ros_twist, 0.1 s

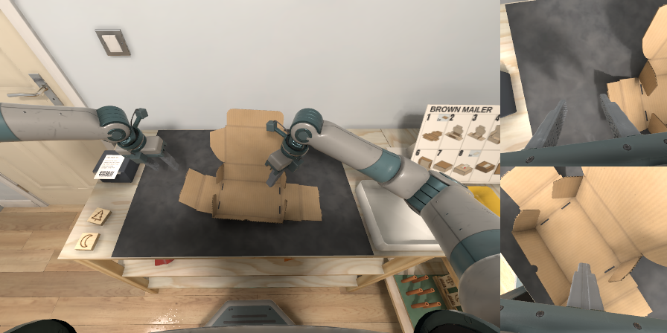R 539 -79 114, 2 26 -96, 65 -73 -19, 0. L 612 289 116, 24 -16 -96, -10 -98 14, 64. Base. Head -1 52. Camera 132 -1 720, 62 -1 -79, -2 -100 0

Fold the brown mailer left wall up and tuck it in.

right_twist: {linear: {x: -0.013, y: -0.099, z: 0.002}, angular: {x: -0.46, y: -0.17, z: 1.32}}
right_gripper: {position: 0.000}
left_twist: {linear: {x: 0.000, y: 0.000, z: 0.000}, angular: {x: 0.00, y: 0.00, z: 0.00}}
left_gripper: {position: 0.064}
cmd_vel: {linear: {x: 0.000, y: 0.000}, angular: {z: 0.00}}
head: {pan: 0.00, tilt: 0.00}
